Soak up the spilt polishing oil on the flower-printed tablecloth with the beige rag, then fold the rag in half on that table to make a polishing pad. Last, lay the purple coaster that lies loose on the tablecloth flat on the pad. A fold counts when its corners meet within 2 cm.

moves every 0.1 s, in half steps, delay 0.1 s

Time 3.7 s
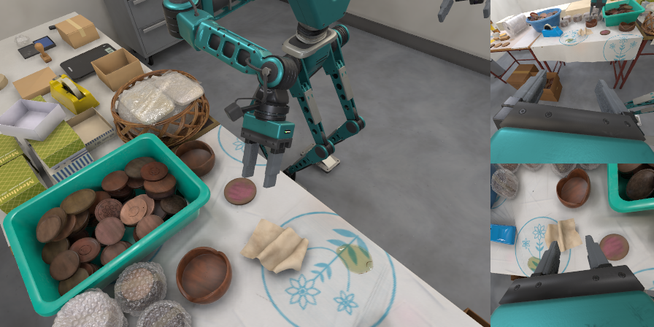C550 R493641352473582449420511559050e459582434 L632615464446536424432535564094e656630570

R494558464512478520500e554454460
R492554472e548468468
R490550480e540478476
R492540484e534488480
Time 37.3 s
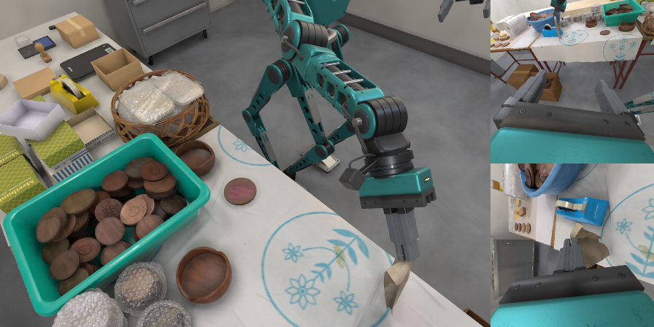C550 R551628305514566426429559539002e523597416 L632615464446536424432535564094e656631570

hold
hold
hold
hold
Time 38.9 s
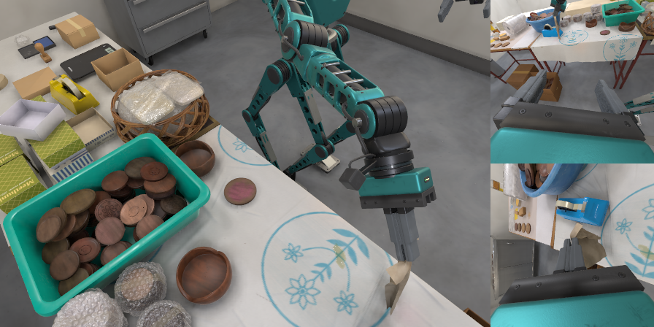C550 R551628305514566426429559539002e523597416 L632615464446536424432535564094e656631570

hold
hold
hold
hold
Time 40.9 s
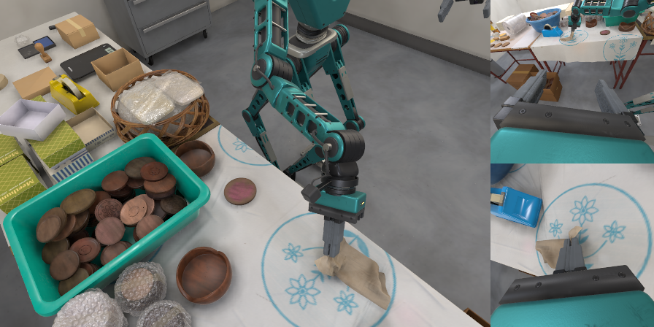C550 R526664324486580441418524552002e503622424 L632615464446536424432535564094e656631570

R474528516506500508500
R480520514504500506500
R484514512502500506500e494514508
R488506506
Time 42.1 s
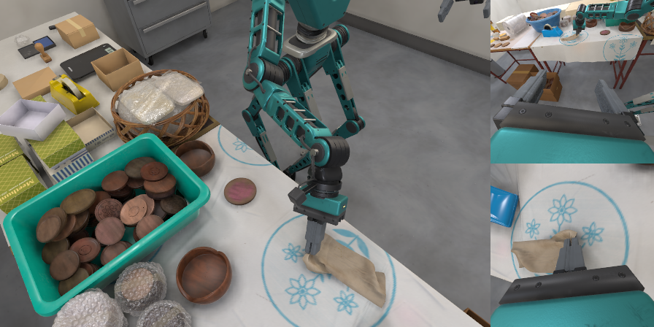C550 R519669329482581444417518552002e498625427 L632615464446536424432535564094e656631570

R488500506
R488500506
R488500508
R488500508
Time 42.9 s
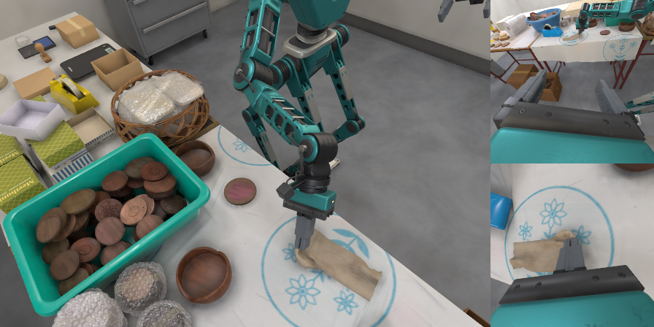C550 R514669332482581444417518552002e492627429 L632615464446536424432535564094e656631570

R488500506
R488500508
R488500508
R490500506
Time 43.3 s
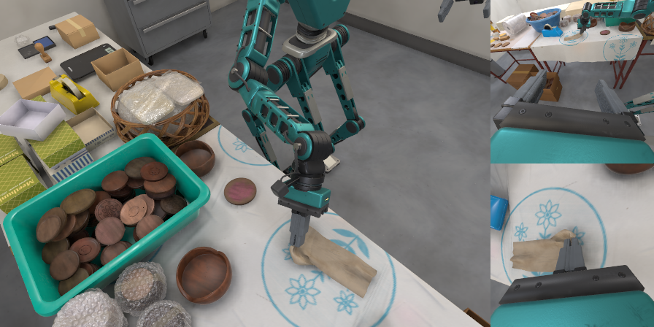C550 R511669334482581444417518552002e488627431 L632615464446536424432535564094e656631570

R488502506
R488500508
R490500508
R490500508
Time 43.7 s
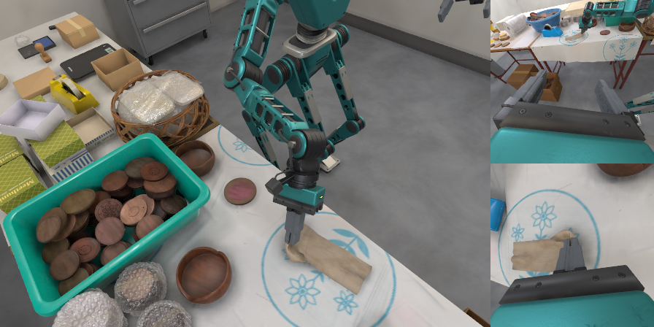C550 R509669335482581444417518552002e486627432 L632615464446536424432535564094e656631570

R488500506
R488500506
R488500508
R488500508
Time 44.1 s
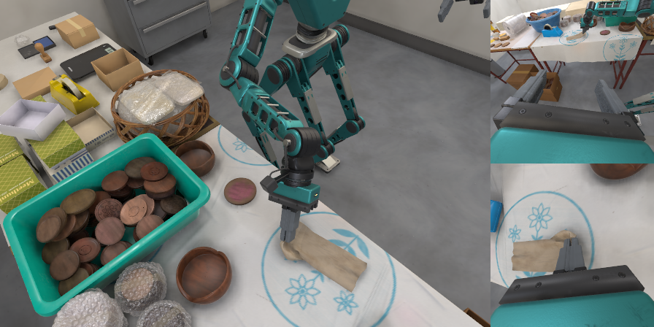C550 R506669337482581444417518552002e482627433 L632615464446536424432535564094e656631570

R488500506
R488500506
R488500508
R488500508
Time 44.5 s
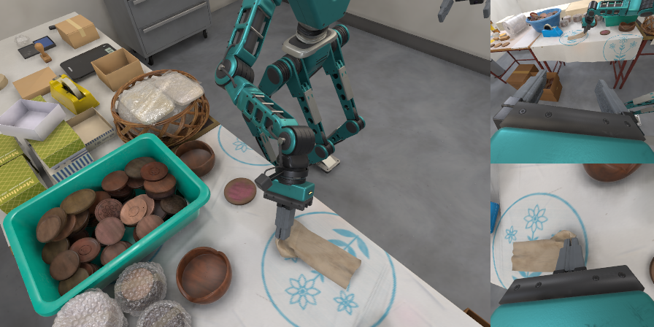C550 R504669338482581444417518552002e479627435 L632615464446536424432535564094e656631570

R490498508
R490492506
R488482506
R488474506
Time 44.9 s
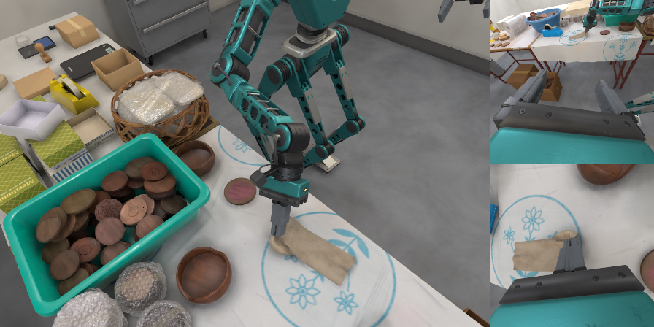C550 R501667340482581444417518552002e476626436 L632615464446536424432535564094e656631570

R492472508
R492472506
R492476504
R492482504
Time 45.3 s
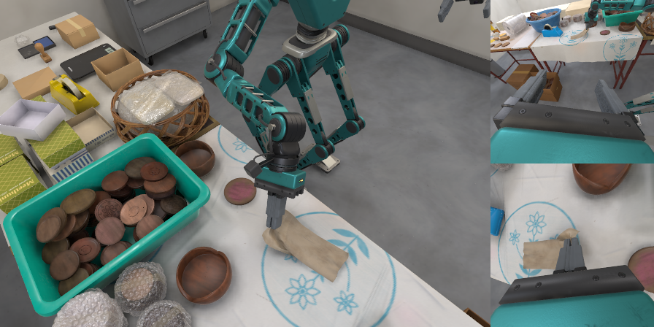C550 R499661341482581444417518552002e473623436 L632615464446536424432535564094e656631570

R492484504
R494486504
R494484504
R494482504
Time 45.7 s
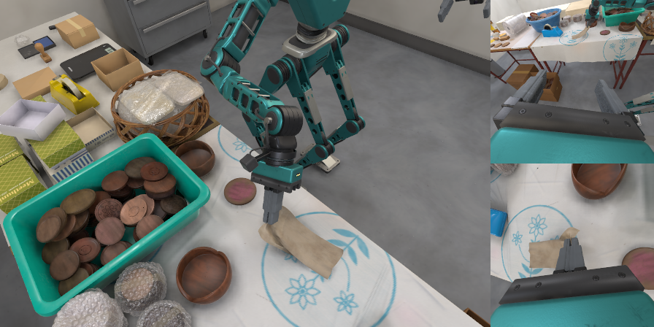C550 R498657342482581444417518552002e471621436 L632615464446536424432535564094e656631570

R492470504500500502500
R492456504
R492440502502500502500
R494426500502500502500
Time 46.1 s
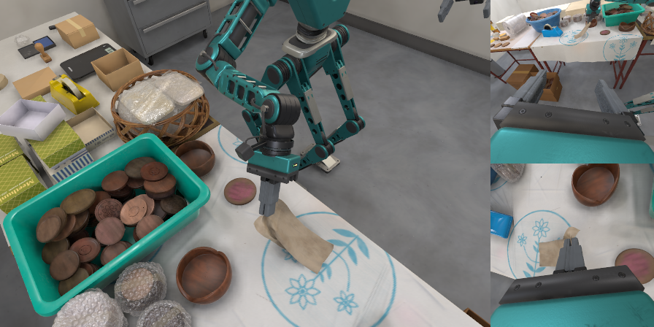C550 R496648343481581444416517552002e469617435 L632615464446536424432535564094e656631570

R494420500502500504500e502474484
R492424502502502504500
R484436516504504504500
R476452530506506506500
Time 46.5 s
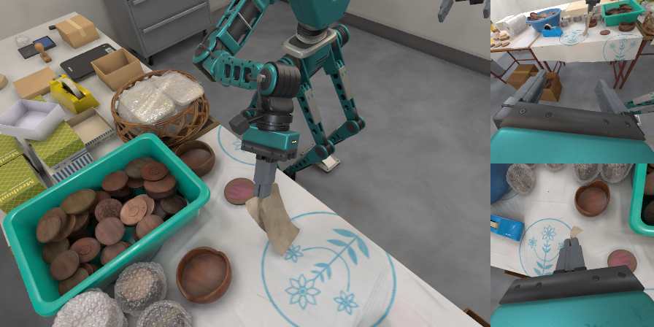C550 R494631344478581446417513554002e468611433 L632616464446536424432535564094e656631570

R474472534504506508500
R480488530504506506500
R490496518
R496498506
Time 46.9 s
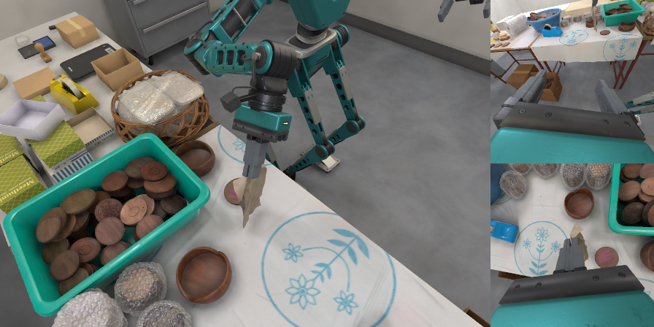C550 R490627350473582449418509557002e464608434 L632615464446536424432535564094e656631570

hold
hold
hold
hold
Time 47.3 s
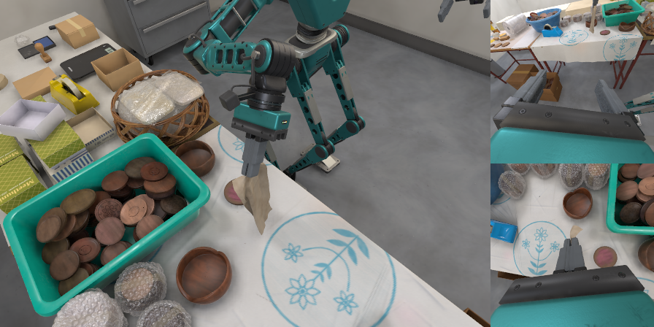C550 R490627350473582449418509557002e464608434 L632615464446536424432535564094e656631570

hold
hold
R508504494500504500500
R518508488500506502500
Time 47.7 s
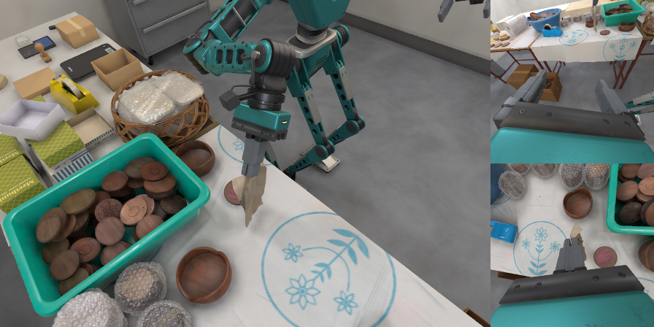C550 R490628350472582449419509558002e465608434 L632615464446536424432535564094e656631570

R532514478500510502500
R544518470502514502500
R550520464502510502500
R550520462500506500500
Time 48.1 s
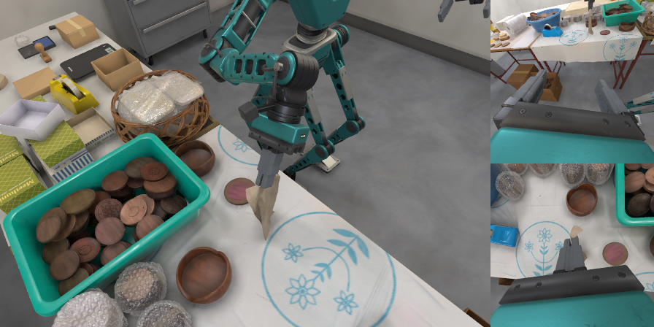C550 R499631344467582453424507565002e478611427 L632616464446536424432535564094e656631570

R550522460
R550524458
R548528458
R546532460
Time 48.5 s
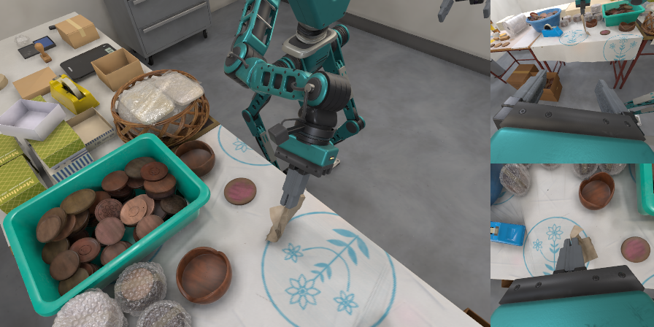C550 R510637335467582454425507566002e493612421 L632615464446536424432535564094e656631570

R544538462
R540542464
R538544466496500498500
R536546470494500496500
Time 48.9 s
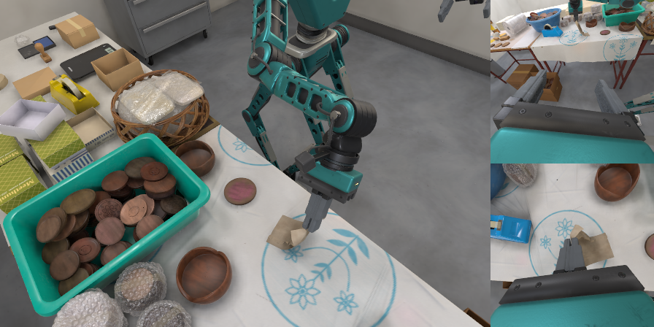C550 R519646327467582453425508566002e506611419 L632615464446536424432535564094e656631570

R530548474494500492500
R526548476492500490500
R520538482492500492500
R512524490494500494500
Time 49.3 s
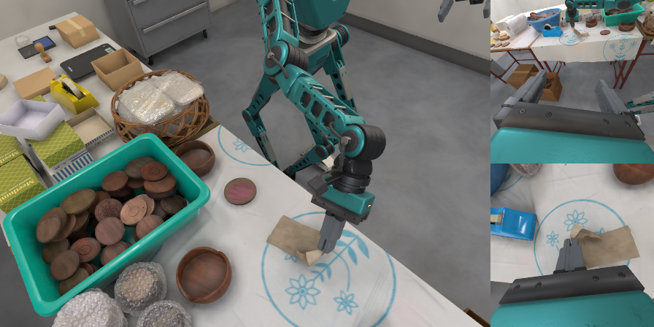C550 R525655321472581448426515565002e514611419 L632616464446536424432535564094e656631570

R506510496
hold
R500500500
hold
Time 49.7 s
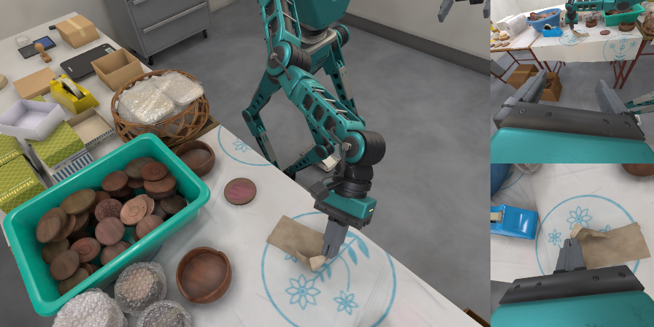C550 R526657321473581447426517565002e515611419 L632615464446536424432535564094e656631570

R498500502
R494494510502496502500
R488486518506492506500
R478480532508488510500
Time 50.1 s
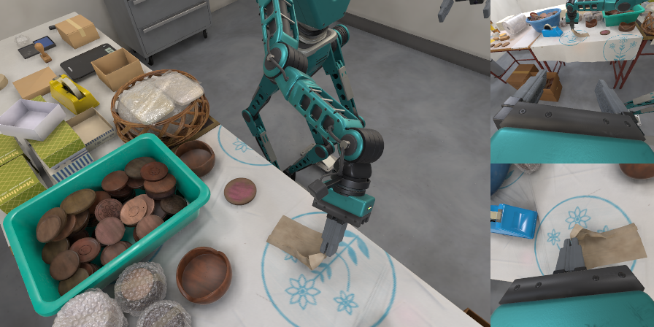C550 R525655323473581448423515563002e511613419 L632615464446536424432535564094e656631570

R468476546510488514500
R460484552510490514500
R456494550510496510500
R462500538508500508500
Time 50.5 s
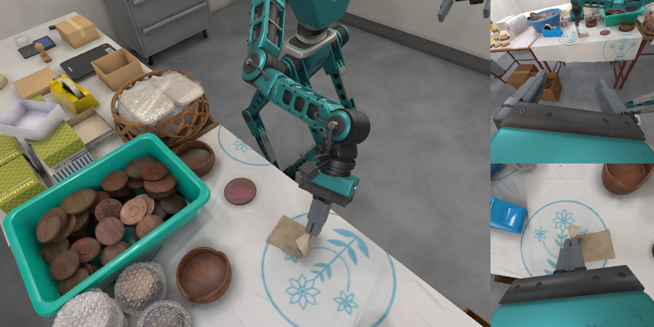C550 R516652333469582451418503558002e496617423 L632615464446536424432535564094e656631570

R474502526
R488502514502500502500
hold
hold
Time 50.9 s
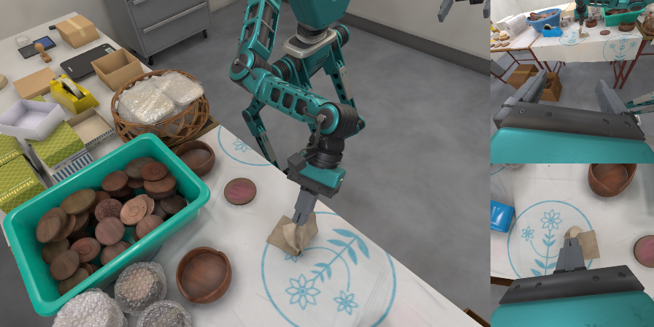C550 R513652337467582453418500558002e492618424 L632615464446536424432535564094e656631570

hold
hold
hold
R494508504
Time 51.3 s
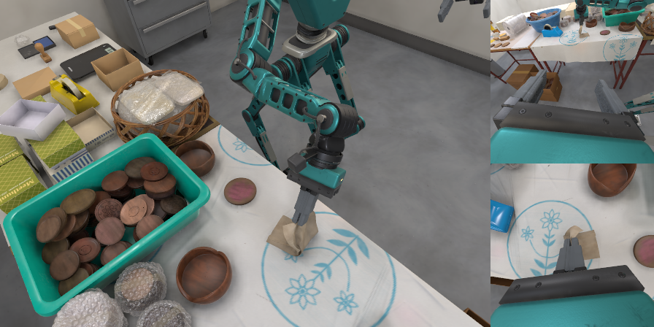C550 R513652337467582453418500558002e492618424 L632615464446536424432535564094e656631570

R486518508
R478530514
R474540520
R474542518
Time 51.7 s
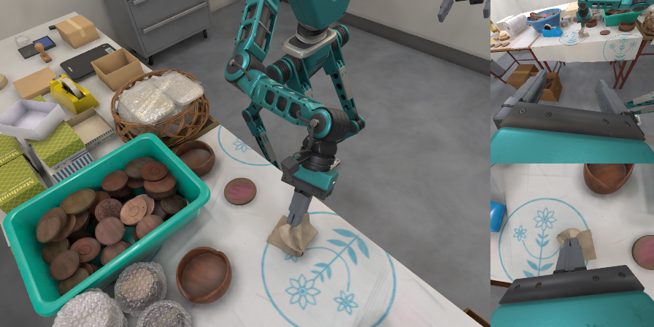C550 R509658340467582453418500558002e487620427 L632615464446536424432535564094e656631570

R478540514
R484536510
R490532508
R494526506
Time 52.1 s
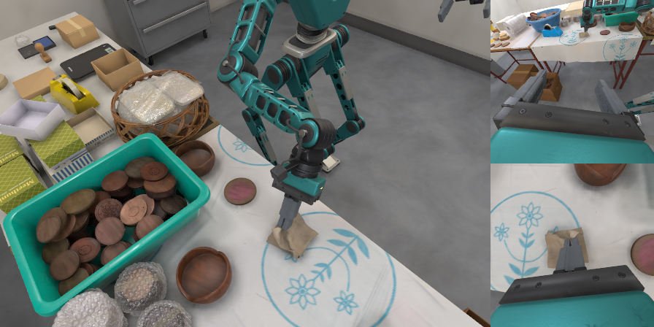C550 R505666342467582453418500558002e483622430 L632615464446536424432535564094e656631570

R496518504
R498508502
hold
hold
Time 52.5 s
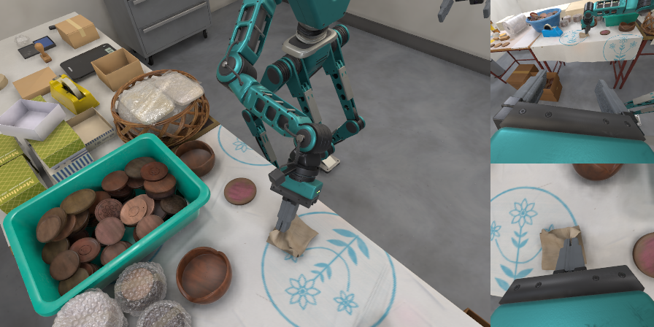C550 R504669343467582453418500558002e482623431 L632615464446536424432535564094e656631570

hold
R496500498
R492500494
R492500494
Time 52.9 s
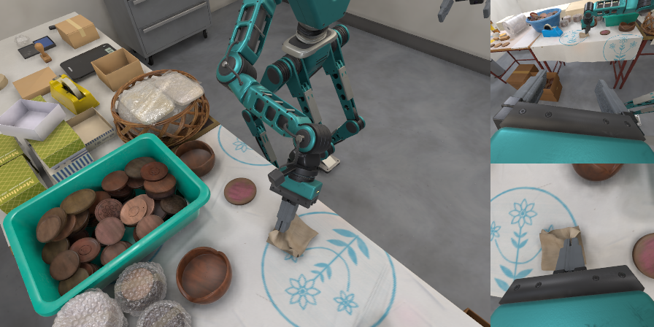C550 R504669342467582453418500558002e482623430 L632615464446536424432535564094e656631570

R492502496500500500511
R494500498
R498496498500500500523
R500494500
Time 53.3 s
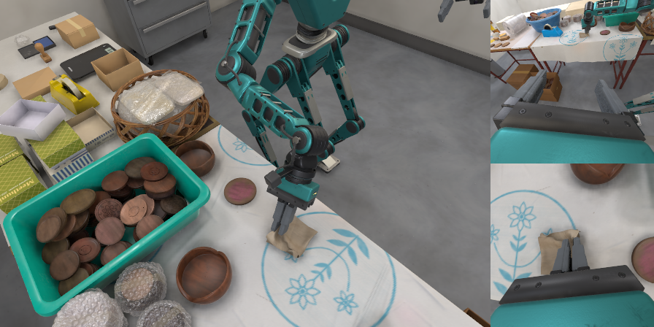C550 R502668342467582453418500558017e482622430 L632615464446536424432535564094e656631570

R500494500
hold
hold
hold
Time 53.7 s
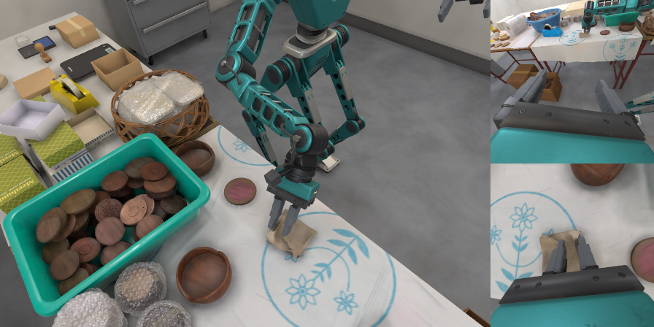C550 R502668342467582453418500558025e482622430 L632615464446536424432535564094e656631570

R500486500500500500506
R500468502500500500520
R496450506
R490444514500500500529e478486502
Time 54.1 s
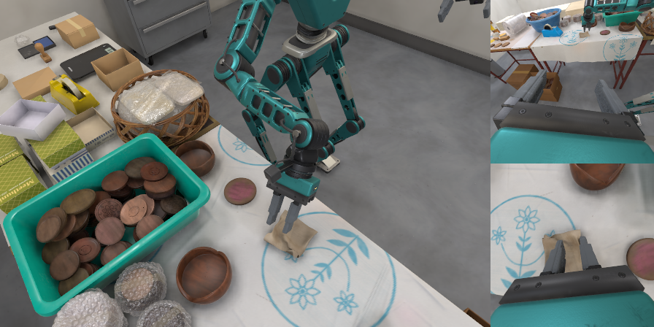C550 R502661342467582453418500558039e480620430 L632615464446536424432535564094e656631570

R474460538500498500500
R460482560500496500526
R458492562500494500500e418454537
R466498554e430446532
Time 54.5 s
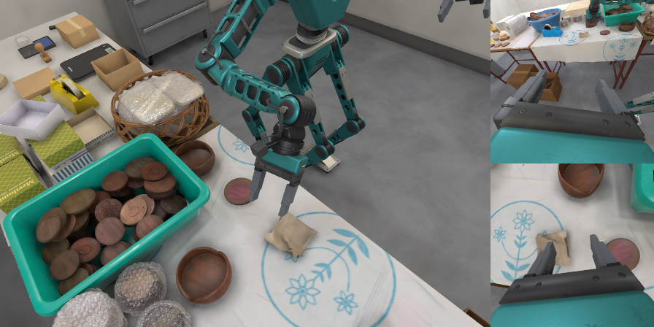C550 R495655353468582452417501555074e465614436 L632615464446536424432535564094e656631570

R470502550502496500500e442450530
R470504550502496500514e454476536
R470504552502496500500e464516550
R464504556502496500500e468538562
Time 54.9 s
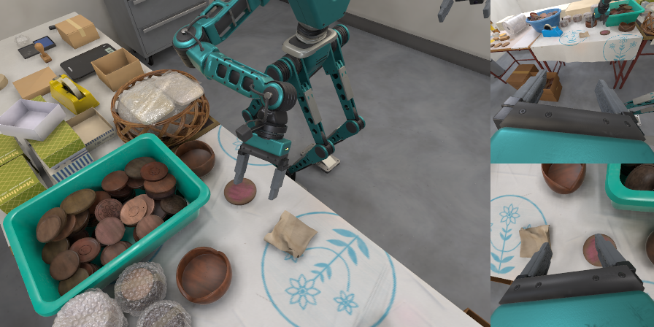C550 R489656364470582451415500553088e454609445 L632615464446536424432535564094e656631570

R462502554500498502506
R466500546500498502500
R476500534500498500500
R486500516
